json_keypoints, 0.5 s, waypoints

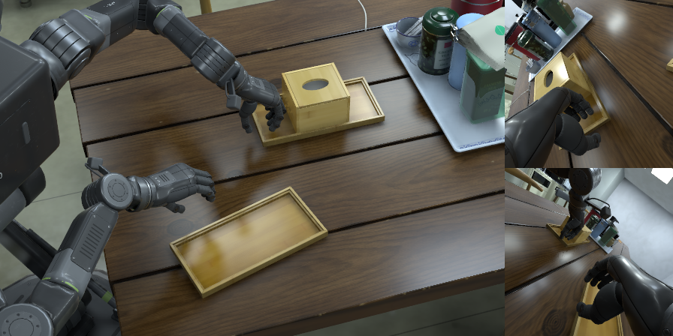R 356 187 831, 14 34 -93, 36 86 37, 38, tips 15 20 124, 21 73 125, 4 73 125, -12 74 122, -28 75 109. L 352 465 786, -9 -3 -100, -70 -71 8, 35, tips 15 -22 124, 21 -72 125, 4 -72 125, -12 -72 122, -27 -74 109. Camera 1062 -646 2077, -38 57 -73, 86 51 -5
{"right": {"points": [339.7, 146.8, 942.9, 346.0, 162.4, 820.6, 366.8, 212.4, 841.9], "thumb": [15.0, 19.9, 124.2], "index": [21.0, 72.8, 125.2], "middle": [4.0, 73.2, 125.4], "ring": [-12.5, 74.0, 121.8], "little": [-27.6, 75.3, 109.3]}, "left": {"points": [362.6, 468.8, 905.6, 332.9, 445.5, 788.4, 371.6, 484.3, 783.8], "thumb": [15.0, -21.7, 124.2], "index": [20.9, -71.6, 125.4], "middle": [4.2, -71.7, 125.4], "ring": [-12.4, -72.2, 121.5], "little": [-27.5, -74.1, 109.3]}}

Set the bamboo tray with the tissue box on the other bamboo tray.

{"right": {"points": [337.2, 151.8, 940.2, 346.0, 176.5, 820.9, 360.4, 215.9, 838.8], "thumb": [15.1, 24.0, 124.2], "index": [21.0, 69.0, 125.2], "middle": [4.1, 69.2, 125.4], "ring": [-12.5, 70.0, 121.8], "little": [-27.7, 71.7, 109.3]}, "left": {"points": [363.1, 458.6, 893.1, 335.6, 437.0, 775.7, 369.8, 471.9, 771.6], "thumb": [15.1, -24.7, 124.2], "index": [20.9, -68.7, 125.4], "middle": [4.2, -69.0, 125.4], "ring": [-12.4, -70.9, 121.5], "little": [-27.4, -72.8, 109.3]}}
